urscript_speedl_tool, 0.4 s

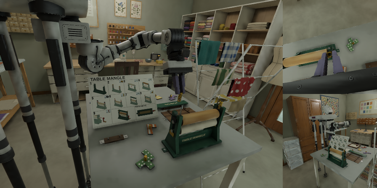R 169 196 510, 15 90 -40, -93 0 -36, 14. Base. Camera 500, 2 39 92, 100 -6 0

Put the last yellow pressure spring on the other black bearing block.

speedl(in_tool([0.003, -0.005, 0.000, 0.01, 0.00, -0.02]), a=5)
rq_move(255)
set_base([0.000, 0.000, 0.000])
